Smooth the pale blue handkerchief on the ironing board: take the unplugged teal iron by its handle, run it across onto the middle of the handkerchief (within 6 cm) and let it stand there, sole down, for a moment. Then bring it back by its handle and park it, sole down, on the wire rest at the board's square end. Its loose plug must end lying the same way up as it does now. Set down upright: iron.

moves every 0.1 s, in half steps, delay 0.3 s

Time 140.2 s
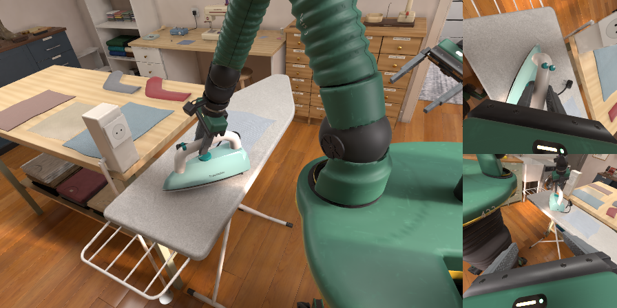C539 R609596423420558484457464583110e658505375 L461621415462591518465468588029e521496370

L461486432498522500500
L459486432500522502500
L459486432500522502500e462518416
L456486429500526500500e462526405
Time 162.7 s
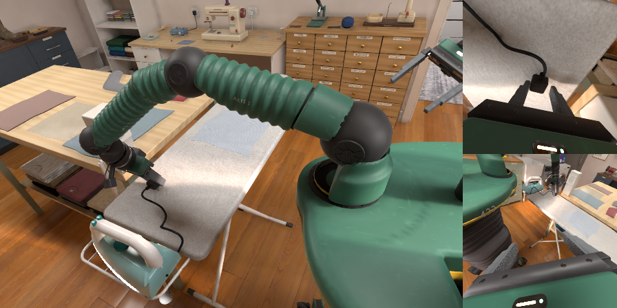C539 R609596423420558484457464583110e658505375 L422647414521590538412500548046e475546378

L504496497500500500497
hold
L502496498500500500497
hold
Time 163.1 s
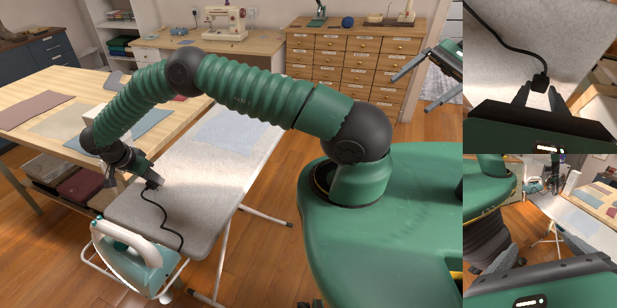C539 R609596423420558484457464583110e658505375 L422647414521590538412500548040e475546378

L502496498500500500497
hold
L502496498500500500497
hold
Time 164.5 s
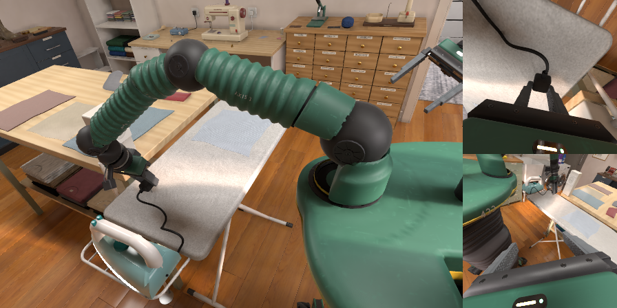C539 R609596423420558484457464583110e658505375 L418646410512591540404500528035e476542377

L499500496
hold
hold
hold
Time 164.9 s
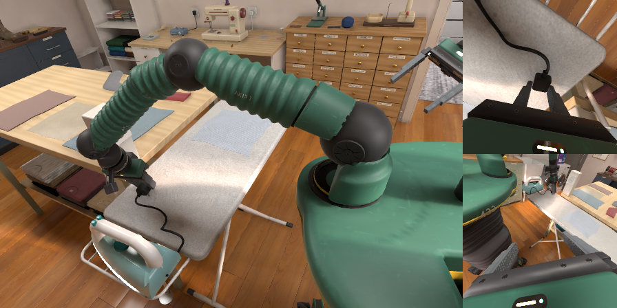C539 R609596423420558484457464583110e658505375 L416647409509591540402500522052e476542377

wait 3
L500476490
L499452482
L499430474
L506420468
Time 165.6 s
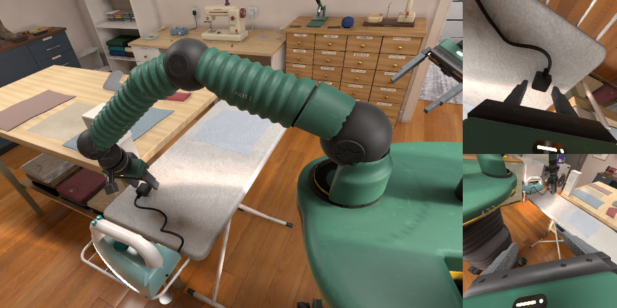C539 R609596423420558484457464583110e658505375 L416647409509591540402500522059e476541377

L520414468
L535416469e536438497
L543420471
L546426475
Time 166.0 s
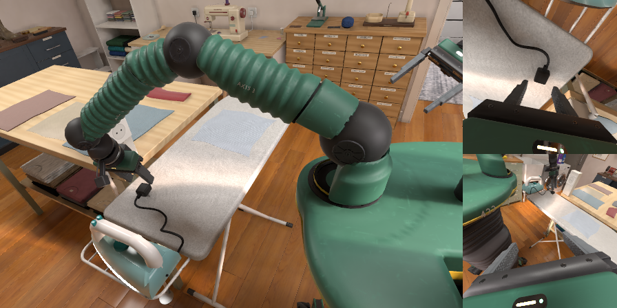C539 R609596423420558484457464583110e658505375 L416632404508591540402500522059e480530374

L541438478
L529452482
L517472491
L507490495
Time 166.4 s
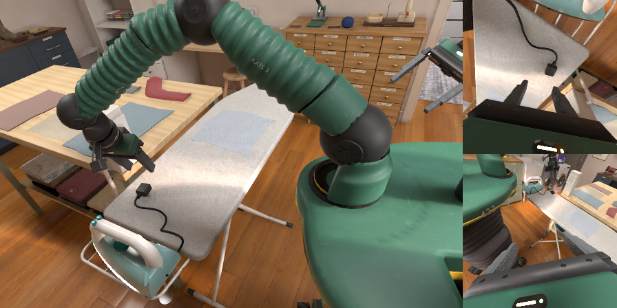C539 R609596423420558484457464583110e658505375 L425617398508591540402499521059e490517372

hold
L502498498
hold
hold
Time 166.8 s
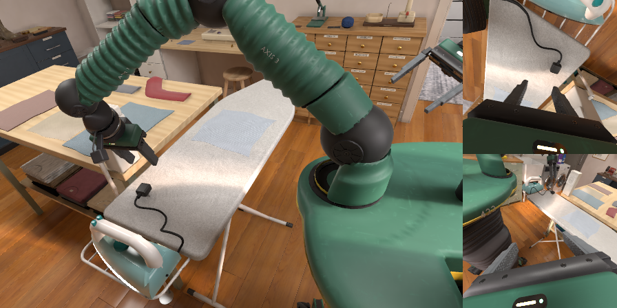C539 R609596423420558484457464583110e658505375 L427612397509591540402500522059e491515372

hold
hold
hold
hold
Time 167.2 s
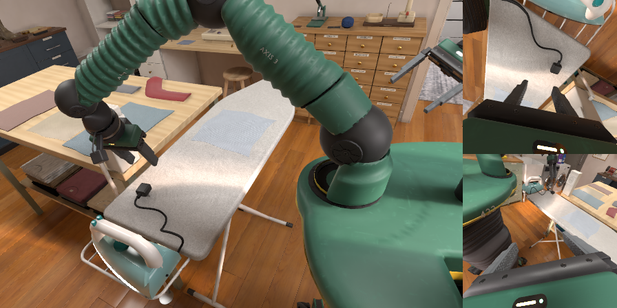C539 R609596423420558484457464583110e658505375 L427612397509591540402500522059e491515372

hold
hold
hold
hold
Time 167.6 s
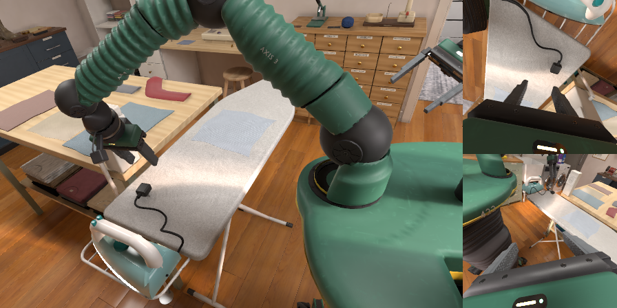C539 R609596423420558484457464583110e658505375 L427612397509591540402500522059e491515372

hold
hold
hold
hold
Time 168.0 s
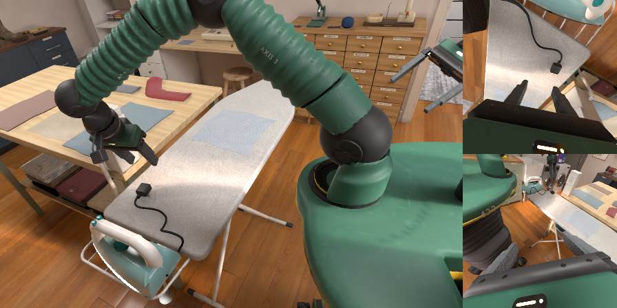C539 R609596423420558484457464583110e658505375 L427612397509591540402500522059e491515372

done
